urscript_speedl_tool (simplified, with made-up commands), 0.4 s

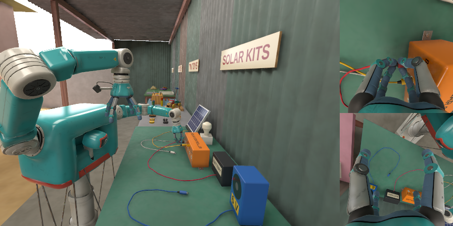R -180 164 665, 0 100 0, 30 0 95, 126, tips 0 -73 123, 72 0 123, 0 72 123, -72 0 123. L 78 488 1224, 17 99 1, 66 -12 74, 11, tips 0 13 122, 8 0 122, 0 -11 123, -17 0 123. Base. Camera 545, 0 22 98, 100 -2 0

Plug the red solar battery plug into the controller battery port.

right: speedl(in_tool([0.001, 0.000, 0.000, 0.00, 0.00, 0.00]), a=5)
right: rq_move(0)
right: set_thumb([0.000, 0.000, 0.000])
right: set_index([0.000, 0.000, 0.000])
right: set_middle([0.000, 0.000, 0.000])
right: set_ring([0.000, 0.000, 0.000])
left: speedl(in_tool([-0.023, 0.023, 0.000, -0.05, -0.07, 0.00]), a=5)
left: rq_move(255)
left: set_thumb([0.000, 0.000, 0.000])
left: set_index([0.000, 0.000, 0.000])
left: set_middle([0.000, 0.000, 0.000])
left: set_ring([0.000, 0.000, 0.000])
set_base([0.000, 0.000, 0.000])
